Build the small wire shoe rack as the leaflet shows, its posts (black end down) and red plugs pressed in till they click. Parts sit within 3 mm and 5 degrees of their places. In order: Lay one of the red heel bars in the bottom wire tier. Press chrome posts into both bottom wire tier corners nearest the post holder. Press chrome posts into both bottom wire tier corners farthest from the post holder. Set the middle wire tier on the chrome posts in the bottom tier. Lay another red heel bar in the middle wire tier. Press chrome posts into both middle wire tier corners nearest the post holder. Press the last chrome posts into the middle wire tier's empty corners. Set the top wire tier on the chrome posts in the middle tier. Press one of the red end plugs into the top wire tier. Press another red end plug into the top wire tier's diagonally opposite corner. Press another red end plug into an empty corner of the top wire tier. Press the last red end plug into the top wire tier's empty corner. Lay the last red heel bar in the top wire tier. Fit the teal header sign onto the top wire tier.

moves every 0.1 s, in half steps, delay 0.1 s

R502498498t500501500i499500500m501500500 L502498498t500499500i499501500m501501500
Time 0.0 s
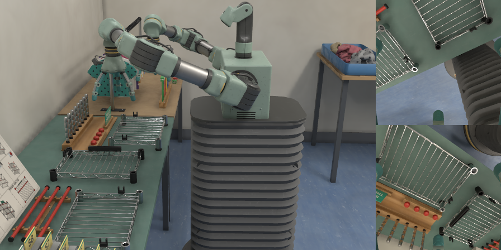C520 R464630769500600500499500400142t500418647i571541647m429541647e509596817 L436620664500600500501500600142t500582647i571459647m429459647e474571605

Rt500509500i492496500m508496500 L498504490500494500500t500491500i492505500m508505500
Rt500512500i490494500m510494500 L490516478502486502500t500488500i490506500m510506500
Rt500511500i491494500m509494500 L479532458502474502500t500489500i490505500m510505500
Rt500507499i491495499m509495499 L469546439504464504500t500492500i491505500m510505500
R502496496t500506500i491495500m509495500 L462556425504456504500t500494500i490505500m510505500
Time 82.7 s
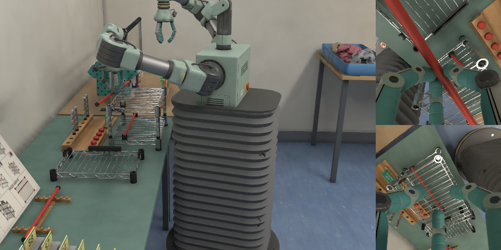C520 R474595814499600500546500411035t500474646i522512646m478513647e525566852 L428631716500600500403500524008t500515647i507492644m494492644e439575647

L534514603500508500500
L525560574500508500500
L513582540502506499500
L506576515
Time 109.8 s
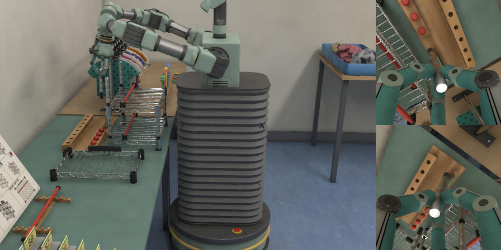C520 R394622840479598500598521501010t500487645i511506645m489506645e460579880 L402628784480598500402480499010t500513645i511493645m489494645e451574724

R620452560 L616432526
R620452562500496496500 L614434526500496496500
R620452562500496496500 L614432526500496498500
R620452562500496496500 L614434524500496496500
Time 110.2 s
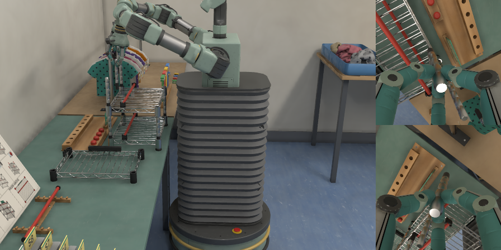C520 R416613852481598500598519504010t500487645i511506645m489506645e475574900 L423616789481598499402481496010t500513645i511493645m489494645e456563723

R618454560500494496500 L614436524500496498500
R612468556 L610454522500494496500
R602488550500494496500 L598476520
R572516534 L570508514500496496500e492510510
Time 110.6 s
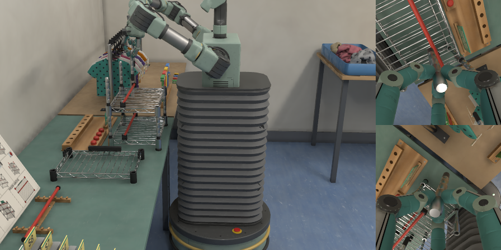C520 R432608861482598499598518507010t500487645i511506645m489506645e486572910 L439609792482598498402482493010t500513645i511493645m489494645e460558724

R540532518 L538528506e484524506
R516532504 L514528500502498498500
hold
R502504498 L502504496
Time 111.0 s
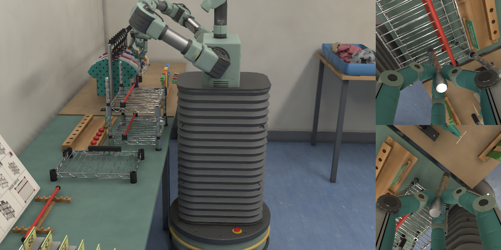C520 R439613865483599499598517508010t500487645i511506645m489506645e492576916 L445612794483599499402483492010t500513645i511493645m489494645e458560725

hold
Ri476485481
Li476515482m524514482
hold
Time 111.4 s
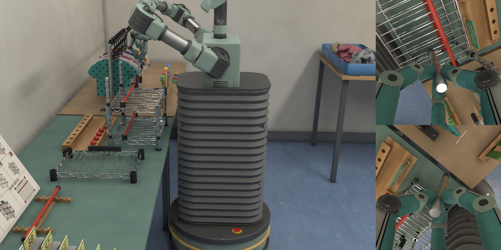C520 R439613865483599499598517508010t500487645i511506645m489506645e492577916 L445612794483599499402483492010t500513645i511493645m489494645e458560725

L500498498
R500496494 L498498496
R500496494 L498498496
hold
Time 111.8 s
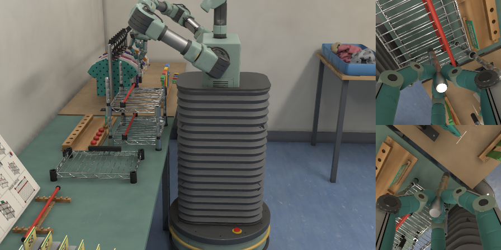C520 R439613865483599499598517508010t500487645i511506645m489506645e492577916 L445613794483599499402483492010t500513645i511493645m489494645e458560725

hold
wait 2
B500504499
B499514496
R502496496 L502498496500500500500 B498528492
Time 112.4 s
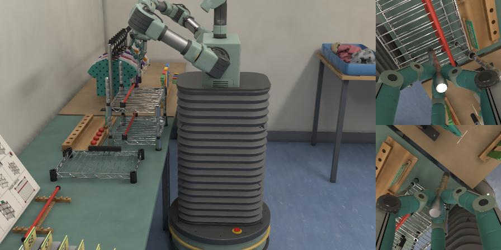C520 R439613864483599499598517508010t500487645i511506645m489506645e492576916 L444613794483599499402483492010t500513645i511493645m489494645e458560724

R502494488 B496541488
B496552485
B495561483
B495566482
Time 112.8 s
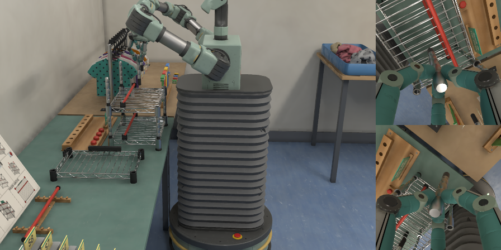C520 R442612850483599500598517505010t500487645i511506645m489506645e497576896 L445613779483599499401483495010t500513645i511493645m489494645e456560706

B495567481
B496566481
B496562482
B496555484
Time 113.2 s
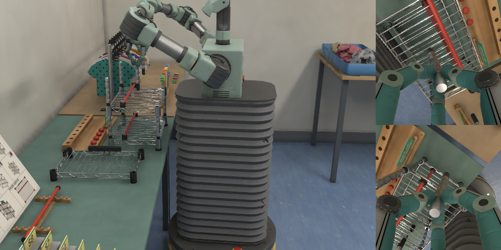C520 R446612828483599500599517499010t500487645i511506645m489506645e504576872 L446613757484599500401484501010t500513645i511493645m489494645e453560685

B497545487
L504496502 B497534491
B498521494
hold
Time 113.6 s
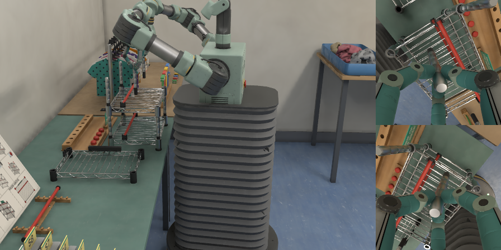C520 R448612813483599501598517496010t500487645i511506645m489506645e507576858 L445613742484599501401484504010t500513645i511493645m489494645e450560673

hold
hold
hold
hold
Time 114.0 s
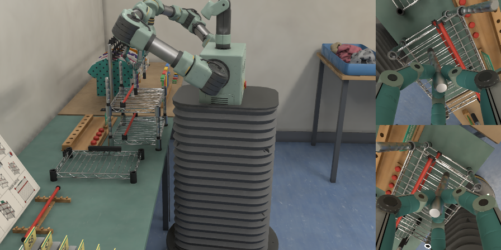C520 R448613814483599501598517495010t500487645i511506645m489506645e508577858 L445613743484599501401484504010t500513645i511493645m489494645e450560673

Lt500480487
hold
hold
hold
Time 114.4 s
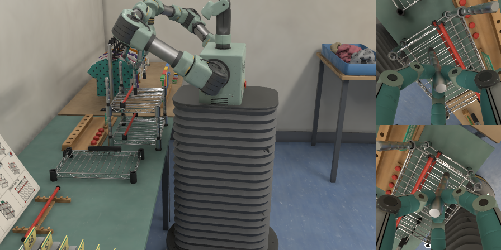C520 R448612813483599501598517496010t500487645i511506645m489506645e507576858 L445613742484599501401483504009t500512645i511493645m489493645e450560672

R522498497 L522498495
R543496490 L543498490
R575496484 L575496484
R597496483 L598496481
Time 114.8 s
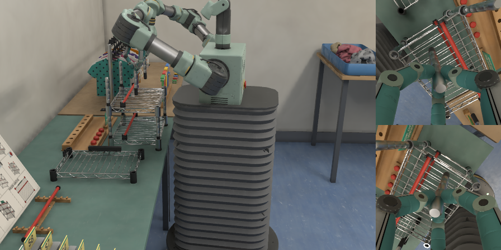C520 R452613813483599501598517496010t500487645i511506645m489506645e510577859 L449613742484599501401484504009t500512645i511493645m489493645e450559672

R609496484 L611496482
R607498484500500498500 L609498482
R589498486 L591498484
R567498487 L567498487
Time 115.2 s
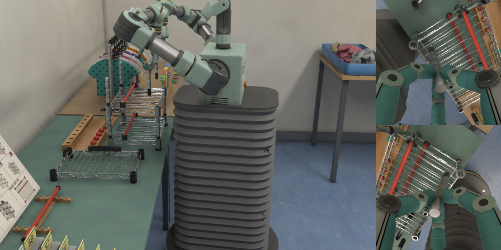C520 R469613811483599501598517496010t500487645i511506645m489506645e518579863 L466612740483599501402483504009t500512645i511493645m489493645e452557674

R541498491 L541498491
hold
hold
hold
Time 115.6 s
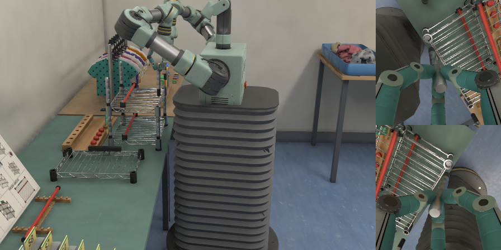C520 R475613810483599501599517496010t500487645i511506645m489506645e520579864 L472613738483599501402483504009t500512645i511493645m489493645e452557675

R502496498
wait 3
R501496496
L504498498
hold
hold
R504496498
hold
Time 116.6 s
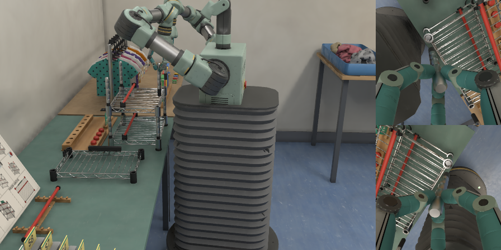C520 R475612810484599501599516496010t500487645i511506645m489506645e520579864 L473613738483599501401483504009t500512645i511493645m489493645e452557675

hold
R499512504 L496512488
R496530513 L493528479500500498500
R495544521 L488542471
R495548521500500502500 L488546471498500496500
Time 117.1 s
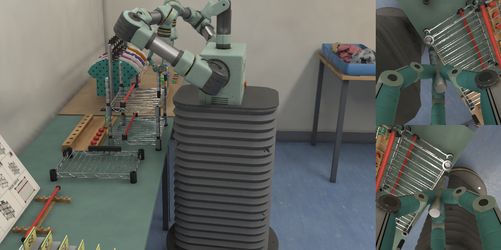C520 R475615811484599501599516496010t500487645i511506645m489506645e521580865 L472615737484599501401484504009t500512645i511493645m489493645e451558674

R496540515 L493540479
R501532506 L498532486
R502524502 L501526494
R504520498 L501522496
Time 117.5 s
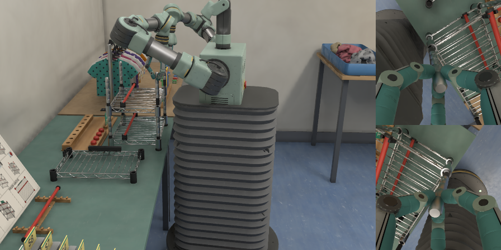C520 R474623814483599501598517496010t500487645i511506645m489506645e523586867 L470623734485599499401485504009t500512645i511493645m489493645e448564672

R502512498 L502514498
hold
R502500498
hold
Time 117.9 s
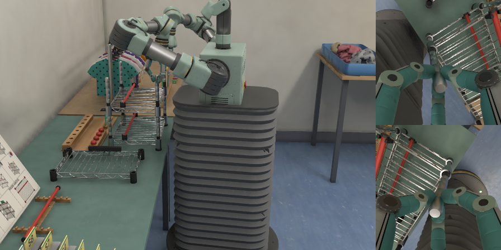C520 R474625814483598501598517496010t500487645i511506645m489506645e524587867 L470625734485599499401485504009t500512645i511493645m489493645e447565672

hold
R502504498t500528481i466480467m534481468 L504504498t500472480i466521469m534519469
R502514498t500532476i462478459m538478460 L502514498t500468475i462523461m538522461
R502524498 L502526498i462523460m538522460
R502530498t500532476 L502532498t500468475
R502530498 L502532498
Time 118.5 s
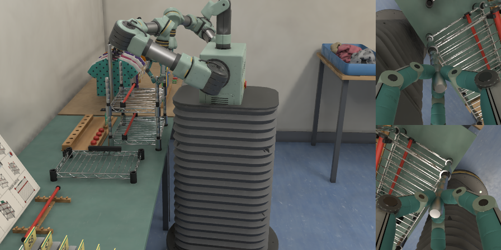C520 R474628814483599501598517496009t500488644i511506645m489506645e524589868 L470627734485599499401485504009t500512644i511493645m490494644e446567673

R502528498 L502528498
R502528498 L501528496
hold
R500524500t500533475i462479462
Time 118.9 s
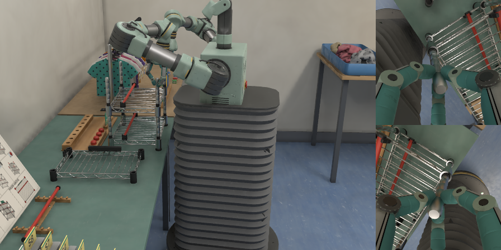C520 R474629814481598501598519496008t500487645i511505643m490505643e524589868 L471629734484599500401484504008t500512644i511494644m490495643e445568673

hold
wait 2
R502518500t500519489i477488484m522488484 L498516496t500482490i477512485m522512485
R502512498t500499500i499500500m501500500 L498512496t500499500i499500500m501500500
R500508498t500499500i500501500m499501500 L498508496t500501500i501499500m499499500
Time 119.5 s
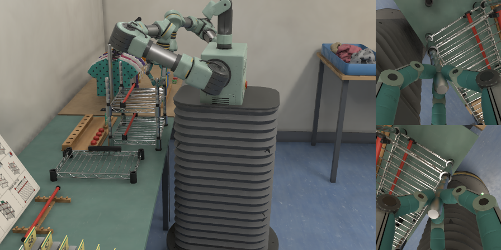C520 R474629814481598501598519496009t500485645i512504643m490504643e524589868 L471629734484599500401484504009t500514645i512495644m489495643e445568673

R500506498t500498499i501502500m498502500 L499506496t500502500i502499500m499499500
Rt500498499i502501500m498502500 Lt500503500i502499500m498499500
Ri502501500m498501500 Lt500503500
Ri502500500 L503496496i501500500
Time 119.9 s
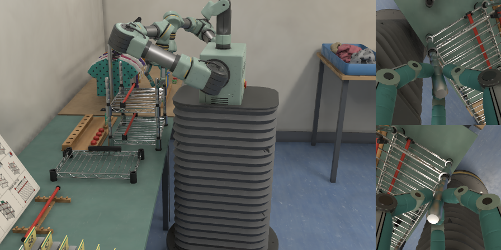C520 R474630814483599501598517496016t500482644i514506644m487507643e524590868 L470630734485599499401485505016t500517645i514493644m486493644e445569673

hold
R502496498t500498501i502502501m498501501 Lm500500499
Rt500497502i503503502m496503502
R502490498t500496501i503504502m496504502 L502490498
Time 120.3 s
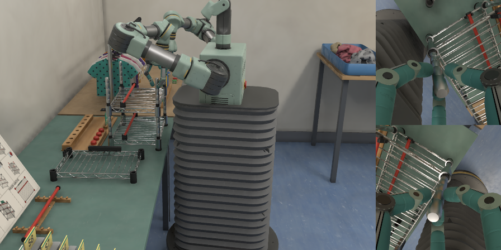C520 R474630814483599501598517496020t500481645i516507644m485507644e524590868 L470630734485599499401485504018t500518645i515493644m485493644e445569673

R502476498t500497501i503503502m496503502 L502476498
R502460498 L502460498
R502446498m498501501 L503446496
R501426496502502500500t500497500i503502500m497502500 L501432496t500505501i504497501m495497502
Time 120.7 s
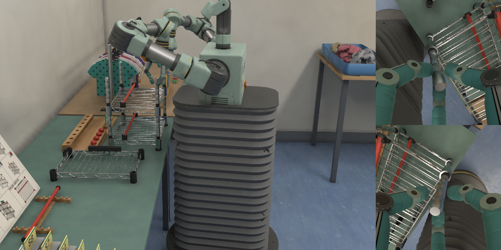C520 R474626814483599501598517496028t500477646i519511646m481511646e524588868 L470626734485599499401485504018t500518645i515493644m485493643e446567673

R501406496502504500500i503502500m497502500 L501416496t500507501i506496502m494496502
R497404474504510498500 L491420489t500506501i506496502m494495502
R490422437503516496500 L470444472500498500500i504497502m496497502
R482454395505522493500 L446484455t500502501i502498501
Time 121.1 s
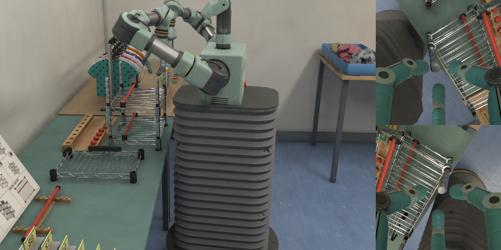C520 R473611811484599503598516492035t500475646i522512647m478513646e519578863 L469613733485599499401485504032t500525646i521489646m479488646e451558668

R475482368505524493500 L426524439m499499501
R471502356505522493500 L417552434498498500500i501499500m499499500
R471508355503522496500 L415564432498498500500
R475512354501522496500 L417566434498498500500
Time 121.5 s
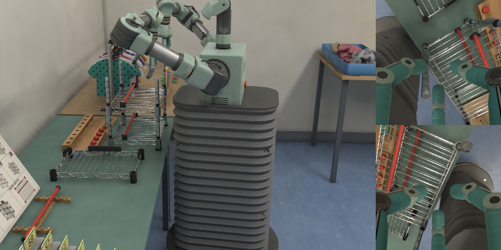C520 R469610789488599508597513480035t500474646i522513647m478513646e497570849 L456619723486599499401486503035t500526647i522487647m478487646e450564655

R477510354501522496500 L419566434498498500500
R475510354501522496500 L419566432498496500500
R473510354503522494500 L417568432
R473512354503522494500 L415568432
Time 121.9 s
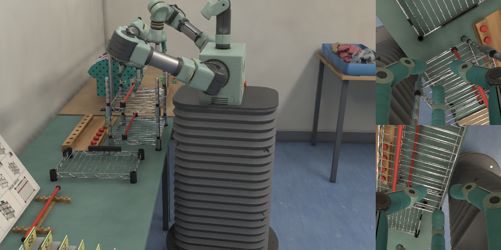C520 R464612766492599511594511468035t500474646i522513647m478513646e478567827 L442630712486599498401486502036t500526647i523487647m477487646e449573644

R473512354503522494500 L415568434498498502500
R473512356503522496500 L417566434
R473510356503524496500 L417566434496498502500
R476510358503524496500 L419566434
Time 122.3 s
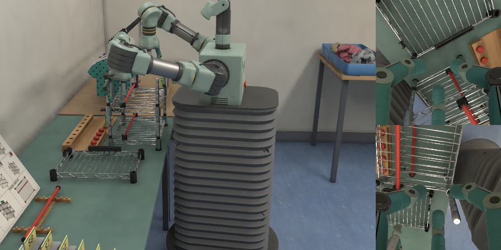C520 R460614742498599514589508456035t500474646i522513647m478513646e467566803 L428641701486599497401486501036t500526647i523487647m477487646e450581634

R476512358501522496500 L417566436498498500500
R474524364501524496500 L417566436498498500500
R475542372501524496500 L417566436498496500500
R480572396503526494500 L417566436
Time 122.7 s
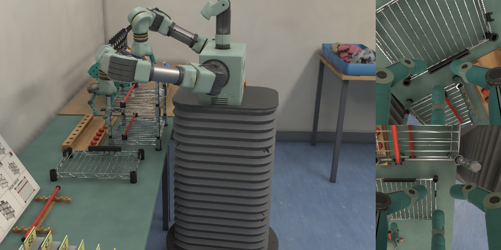C520 R455618719503599516583507444035t500474646i522513647m478513646e463568779 L414653690487599496401487500036t500526647i523487647m477487646e450588629

R487602427501526494500 L417564436
R493626461501526494500 L417566436498498500500
R498638484499524494500 L415564438
R502644498499522494500e467622496 L415566438496498502500
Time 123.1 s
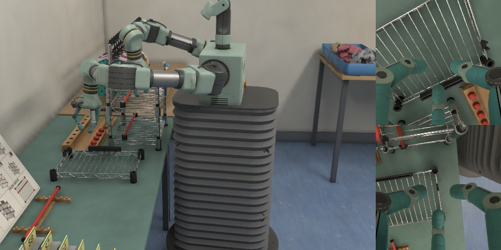C520 R453636709509598517574504433035t500474646i522513647m478513646e459582769 L400664680487599495401487498036t500526647i523487647m477487646e450595628

R502644502499522494500e472628506 L417566436498498502500
R502644502499522494500 L417566436498498502500
R502644502501522494500 L417564434498498500500
R502644502501522494500 L419562438498498500500
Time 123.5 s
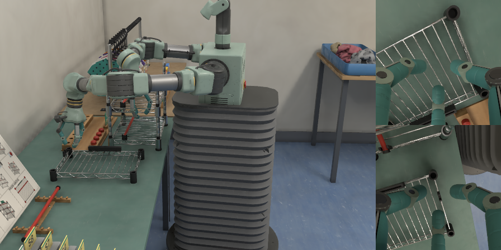C520 R453660709515598515565502424035t500474646i522513647m478513646e455602770 L386675669487599494401487497036t500526647i523487647m477487646e448602630

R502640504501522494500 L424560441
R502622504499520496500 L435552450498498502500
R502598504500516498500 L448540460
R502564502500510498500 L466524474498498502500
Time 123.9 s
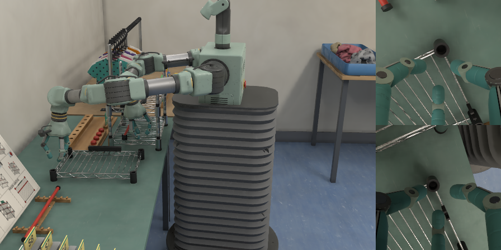C520 R453681709520597514556500417035t500474646i522513647m478513646e455618770 L374685660488599493401487496036t500526647i523487647m477487646e444610636

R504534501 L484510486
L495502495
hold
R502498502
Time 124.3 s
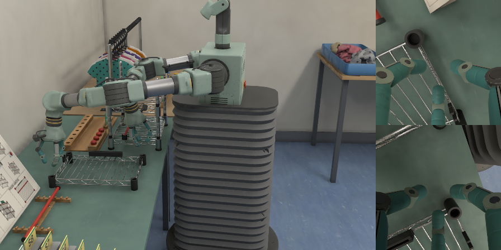C520 R454686709521597513554500416035t500474646i522513647m478513646e455621770 L371687658487599493401487496036t500526647i523487647m477487646e444611638

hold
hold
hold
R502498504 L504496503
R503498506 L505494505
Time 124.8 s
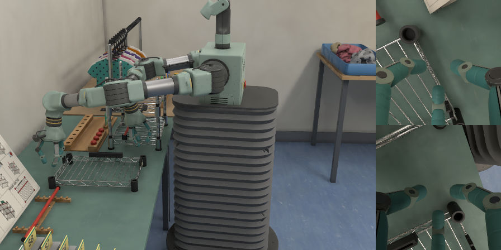C520 R454686709521597513554500416035t500474646i522513647m478513646e456621770 L371687658487599492401487496036t500526647i523487647m477487646e444611638

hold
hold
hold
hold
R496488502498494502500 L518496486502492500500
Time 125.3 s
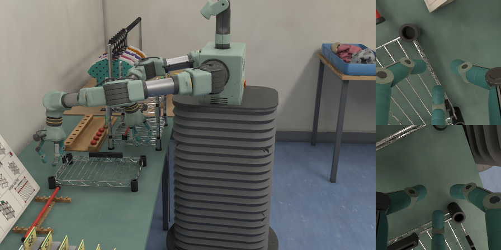C520 R454686710521597513554500416035t500474646i522513647m478513646e455622770 L371687658487599492401487496036t500526647i523487647m477487646e444611638

R492478503495484505500 L534496467502484498500
R484466502491474509500 L557496440505472495500
R478456501489464509500 L573496422505464493500
R474450501487458512500 L585494408507458493500
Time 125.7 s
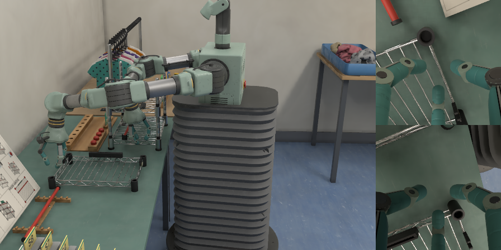C520 R451682710516598512564499423035t500474646i522513647m478513646e455618772 L378687651490599493402489483036t500526647i523487647m477487646e448610629

R472446504485456512500 L590494402507456493500
R472446504485454512500 L592496399509454493500
R470446504485454512500 L592496401509454493500
R472448504487456512500 L588496404509454493500
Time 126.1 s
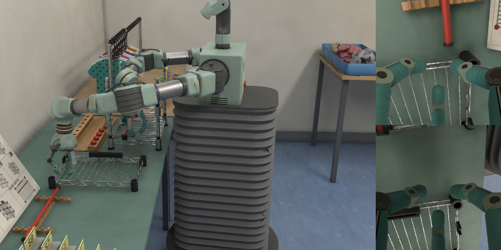C520 R446674710507600507582498442035t500474646i522513647m478513646e454610775 L393686634495600496409494459036t500526647i523487647m477487646e460609613

R474452503487458512500 L585496410507458493500
R478460505489466509500 L571496426507464493500
R484468504491474507500 L553496445505474493500
R490480503 L532496468503484496500
